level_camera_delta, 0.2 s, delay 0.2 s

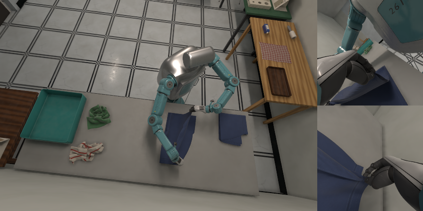R 213 1281 51, -22 98 2, 82 19 -53, 0, tips 17 44 122, 28 54 124, 4 57 124. L 376 1237 470, -33 94 4, 94 33 -7, 0, tips 13 -44 121, 21 -53 124, 5 -56 125. Base. Camera 2195, 6 92 38, 100 -6 0

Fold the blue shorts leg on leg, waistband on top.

R514516499501499504500t502524487i492484492m500492496 L525532497499501501500t506478489i498517492m500511494 B500500500
